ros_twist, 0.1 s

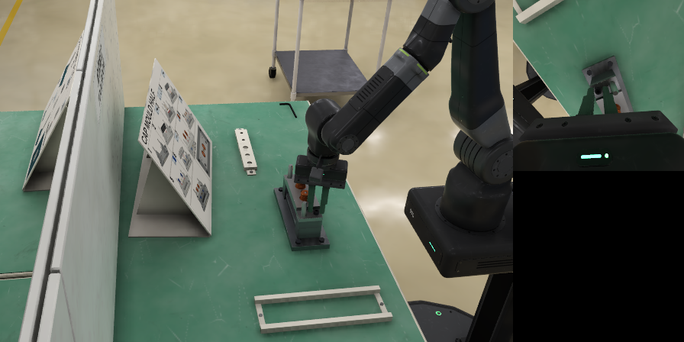R 450 -2 96, 0 0 -100, 95 -32 0, 16. Base. Camera 797 1026 917, -16 -81 -56, -99 17 4

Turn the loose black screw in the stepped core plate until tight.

twist: {linear: {x: 0.000, y: 0.000, z: 0.000}, angular: {x: 0.00, y: 0.01, z: 2.12}}
gripper: {position: 0.016}
cmd_vel: {linear: {x: 0.000, y: 0.000}, angular: {z: 0.00}}
